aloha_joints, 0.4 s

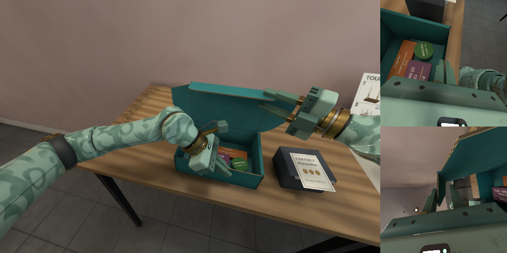R joints 66 52 -51 113 -73 21 45, 575 -88 246, 46 89 1, 2 0 -100, 31. L joints 73 32 -69 112 -117 70 -41, 460 -24 64, -1 -71 -70, -100 2 -1, 3. Torso joints 216. Base. Head 14 42. Camera 203 21 455, 72 18 -67, 24 -97 0
[1.273, 0.564, -1.198, 1.959, -2.050, 1.222, -0.709, 0.02, 1.155, 0.915, -0.898, 1.981, -1.275, 0.367, 0.783, 0.28, 0.216, 0.000, 0.000, 0.000, 0.245, 0.735]

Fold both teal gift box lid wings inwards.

[1.281, 0.572, -1.192, 1.966, -2.041, 1.230, -0.710, 0.27, 1.355, 1.046, -0.936, 1.924, -1.269, 0.733, 0.772, 0.28, 0.216, 0.000, 0.000, 0.000, 0.246, 0.736]
